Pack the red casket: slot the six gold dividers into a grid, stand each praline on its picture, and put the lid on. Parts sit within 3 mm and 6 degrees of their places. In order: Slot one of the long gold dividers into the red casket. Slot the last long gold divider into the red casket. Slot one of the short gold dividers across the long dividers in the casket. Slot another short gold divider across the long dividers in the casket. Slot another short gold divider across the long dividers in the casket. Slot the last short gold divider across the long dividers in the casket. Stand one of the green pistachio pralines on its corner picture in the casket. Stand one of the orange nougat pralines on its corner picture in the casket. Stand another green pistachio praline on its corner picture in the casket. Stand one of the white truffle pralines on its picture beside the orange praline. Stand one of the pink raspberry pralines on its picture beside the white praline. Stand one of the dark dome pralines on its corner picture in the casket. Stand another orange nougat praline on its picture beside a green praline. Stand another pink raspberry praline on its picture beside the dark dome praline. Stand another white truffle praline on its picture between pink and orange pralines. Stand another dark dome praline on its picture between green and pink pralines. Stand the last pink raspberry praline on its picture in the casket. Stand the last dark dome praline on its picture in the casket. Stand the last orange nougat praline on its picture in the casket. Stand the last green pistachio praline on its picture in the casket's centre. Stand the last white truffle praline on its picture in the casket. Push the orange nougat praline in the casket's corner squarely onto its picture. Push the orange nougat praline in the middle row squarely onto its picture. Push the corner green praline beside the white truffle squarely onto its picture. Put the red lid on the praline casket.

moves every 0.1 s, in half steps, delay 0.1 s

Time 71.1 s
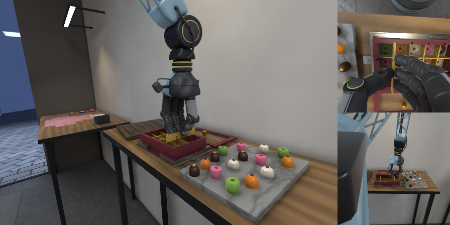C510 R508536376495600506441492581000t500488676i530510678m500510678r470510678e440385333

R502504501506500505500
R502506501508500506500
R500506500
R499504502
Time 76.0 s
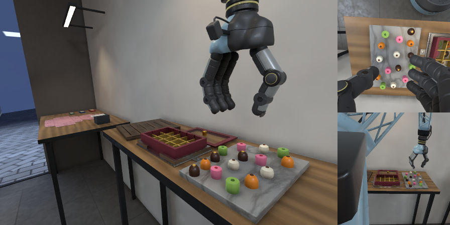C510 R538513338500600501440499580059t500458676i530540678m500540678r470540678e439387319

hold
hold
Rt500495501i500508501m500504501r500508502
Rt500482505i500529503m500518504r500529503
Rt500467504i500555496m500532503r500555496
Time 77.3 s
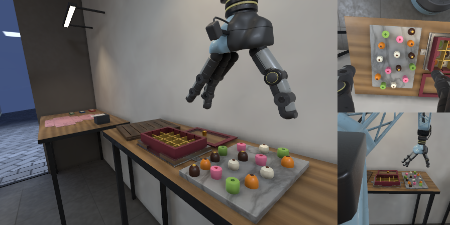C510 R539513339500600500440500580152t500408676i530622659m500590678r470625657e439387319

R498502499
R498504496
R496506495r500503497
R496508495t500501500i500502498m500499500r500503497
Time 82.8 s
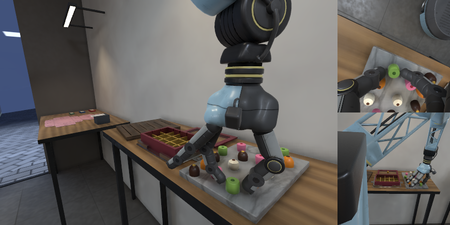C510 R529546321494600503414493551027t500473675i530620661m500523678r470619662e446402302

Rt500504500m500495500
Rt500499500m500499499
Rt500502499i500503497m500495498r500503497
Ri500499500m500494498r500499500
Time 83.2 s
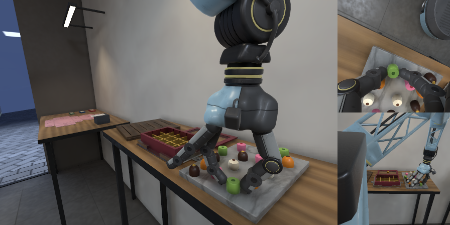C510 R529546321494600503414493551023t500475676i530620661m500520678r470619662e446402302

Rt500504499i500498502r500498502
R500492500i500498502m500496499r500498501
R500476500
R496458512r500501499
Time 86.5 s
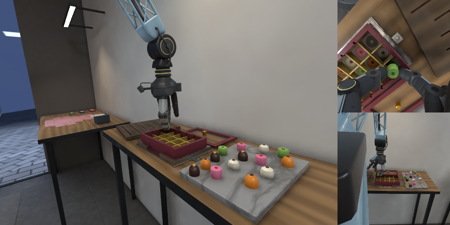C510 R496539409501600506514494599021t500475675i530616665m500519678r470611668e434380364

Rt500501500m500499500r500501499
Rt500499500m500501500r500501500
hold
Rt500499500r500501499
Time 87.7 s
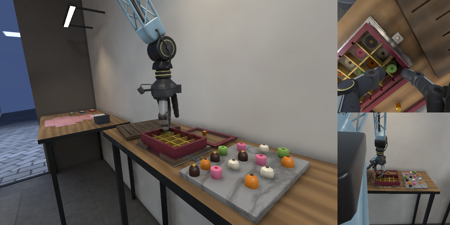C510 R496540409501600506514493599030t500472676i530620661m500525678r470615665e434381364

hold
hold
R503488492t500498500m500502500
R509476482500502500500r500501499
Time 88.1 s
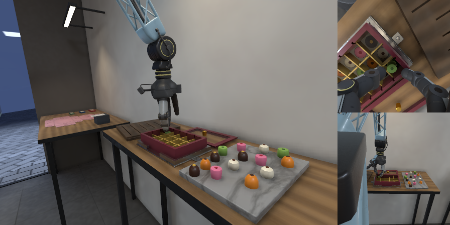C510 R496540409501600506514493599030t500472676i530624658m500526678r470624658e434381364

R524478455500506500500
R537488428500512500500
R549498409500524500500
R552498401500538500500
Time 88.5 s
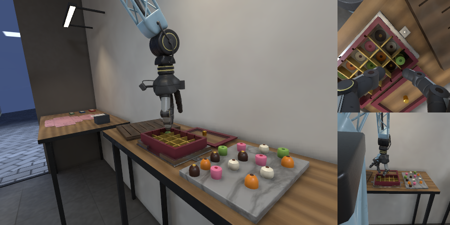C510 R500536401501600506518494598034t500470676i530624657m500528678r470625657e433379359

R552500401497552500500
R552500401497560500500
R552500401497566500500
R550498400497568500500
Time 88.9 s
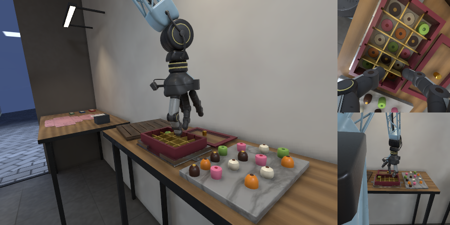C510 R511536381503600505549494587034t500470676i530624657m500528678r470625657e435380354

R552500401496568502500
R552500404498566503500
R552500404499566502500
R552498401499566502500
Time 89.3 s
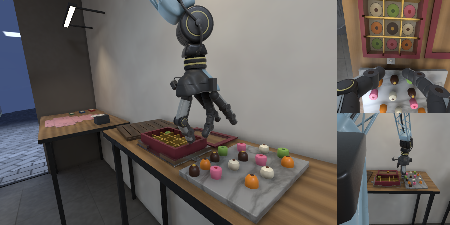C510 R521536361502600502584497554034t500470676i530624657m500528678r470625657e439383352

R552500401499566502500
R552500404499564502500
R546502409499556502500
R541502419497544500500
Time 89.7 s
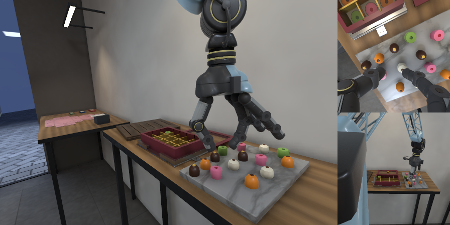C510 R532536340501600501599499510034t500470676i530624657m500528678r470625657e445389349

R533508437497528500500
R525516454500516500500
R516520472
R509518482498502499500
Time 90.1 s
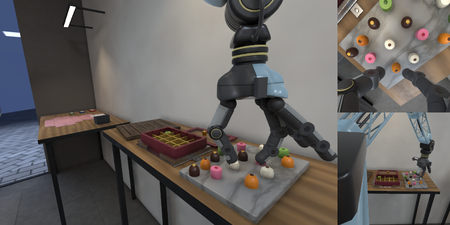C510 R539538327500600500599500487034t500470676i530624657m500528678r470625657e450395345

hold
R500502500
hold
hold
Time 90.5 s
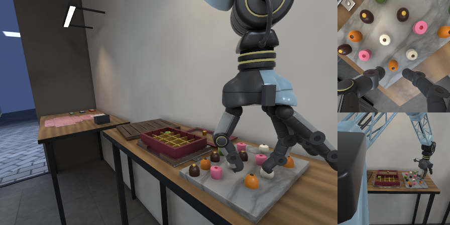C510 R540540325501600500599499486034t500470676i530624657m500528678r470625657e452397344

hold
R499506502
R499514502
R499528502
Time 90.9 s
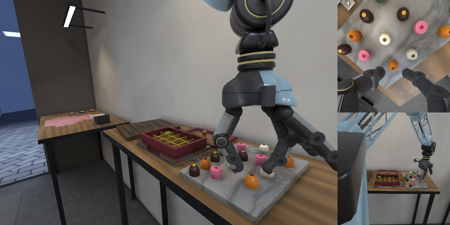C510 R540541325501600500599499486034t500470676i530624657m500528678r470625657e452397344

R500534500
R500530500
R500518500t500502500m500498500
R499508502t500505500m500495500
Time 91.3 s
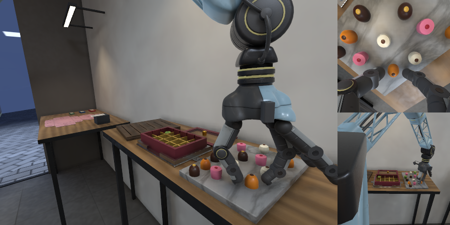C510 R540547325501600500599499486034t500470676i530624657m500528678r470625657e454400344

Rm500495500
R500502500t500505500m500495500
Rt500505500m500495500
Rt500505500m500495500
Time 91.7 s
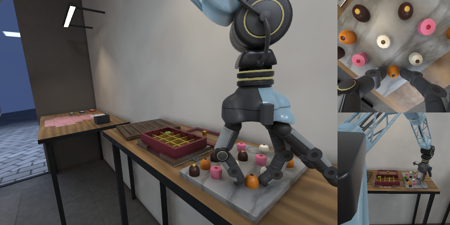C510 R540547325501600500599499486024t500475676i530624657m500522678r470625657e455401344

Rt500505500m500494500
Rt500502499i500499501m500496498r500499501
Rt500504498i500495504m500494497r500494505
Ri500493506r500493506
R500494500t500506498i500493506m500494498r500492506
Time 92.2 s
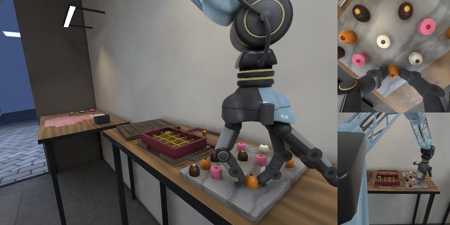C510 R540547325501600500599499486020t500476676i530623658m500519678r470623658e455401344

R500478500t500505499i500492506r500492506
R496456509i500495504r500492506
R489434524
R479440552i500498502r500495503
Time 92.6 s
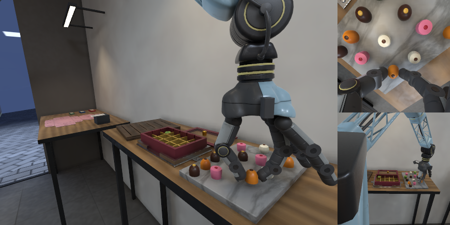C510 R540543325501600500599499486019t500477676i530614666m500519678r470613666e453398345

R467466583i500499500m500495499
R457492603i500502499
R455500609
R456500607
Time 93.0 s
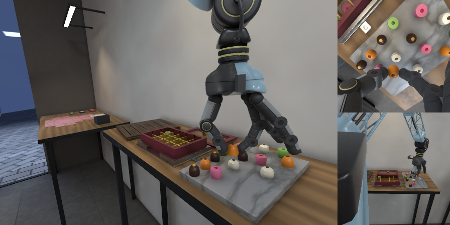C510 R534536340501600500599499486019t500477676i530611668m500520678r470608669e446390353

R456500607
R459500604
R459500597
R463500582
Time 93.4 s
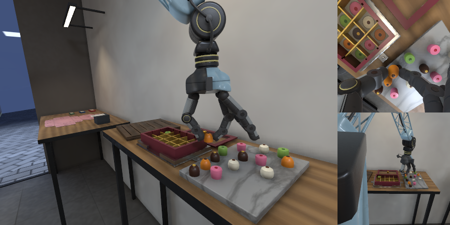C510 R525535362501600499599499486019t500477676i530614666m500520678r470608669e440386364

R472500567
R481502548
R489504532502500501500
R494506518
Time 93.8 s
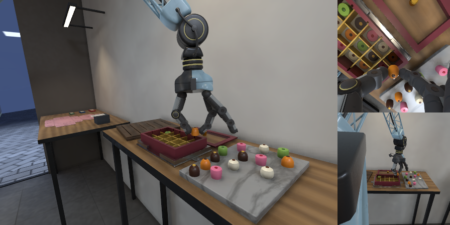C510 R519536376501600499599499486019t500477676i530614666m500520678r470608669e436384371

hold
hold
hold
R500506500
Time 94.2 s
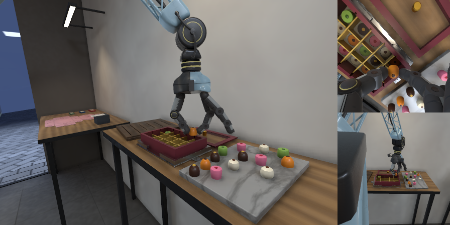C510 R518536378501600500599499486019t500477676i530614666m500520678r470608669e436385372

R503512500
R503516500
R503516500
R500512500
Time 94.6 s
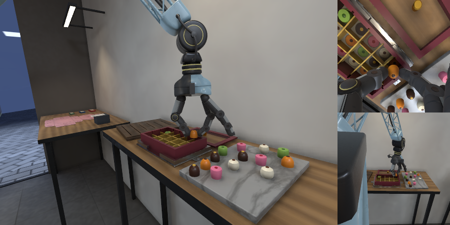C510 R519539378500600500599500486019t500477676i530614666m500520678r470608669e438386372

R500508500t500503499m500495499r500501500
Rt500501500i500501500m500498500
Rt500499500m500501500r500499500
Rr500499500
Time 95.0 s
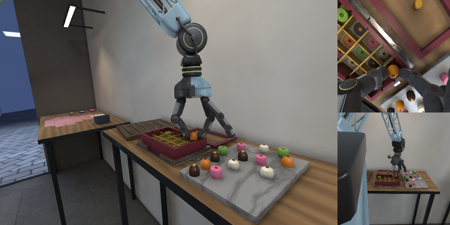C510 R519540378501600500599499486020t500476676i530614666m500520678r470609669e438387373

Rt500499500i500499501m500502500
Ri500500501
Rt500498499m500504500
Rt500498499m500505500
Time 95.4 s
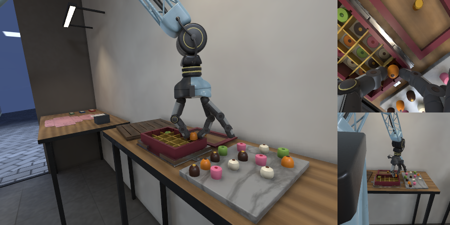C510 R519540378501600500599499486022t500475676i530614666m500520678r470608669e438387373

Rt500498500m500505501
Rt500499500i500501499m500506501
Rt500501500
Rt500501500m500506502
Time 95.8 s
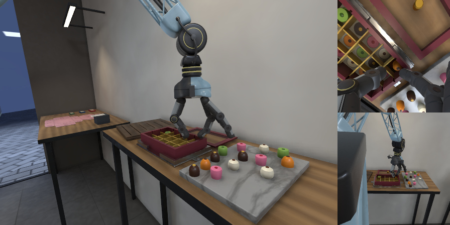C510 R518540378501600500599499486025t500473676i530611668m500522677r470608669e438387373

Rm500506502
hold
Rm500506502
Rm500507502
R503494500t500496500i500507495m500512502r500505497
R505482496i500506495m500513502r500509494
R522474481m500512502r500511493
R545478461500500497500i500508494m500499500r500510493
